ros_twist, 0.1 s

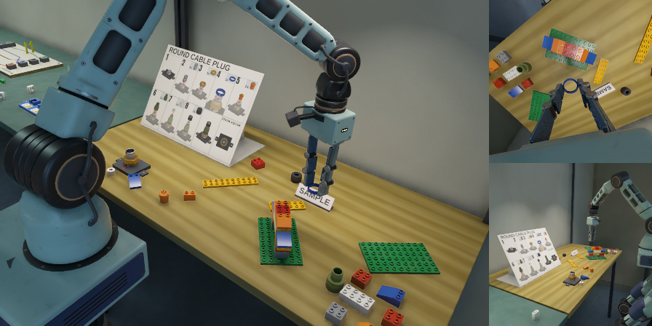R 486 -242 158, 1 0 -100, 37 93 0, 35. Base. Camera -255 -509 661, 73 45 -52, 56 -83 6

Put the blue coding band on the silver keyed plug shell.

twist: {linear: {x: 0.007, y: 0.224, z: 0.038}, angular: {x: 0.02, y: -0.01, z: 0.14}}
gripper: {position: 0.030}
cmd_vel: {linear: {x: 0.000, y: 0.000}, angular: {z: 0.00}}
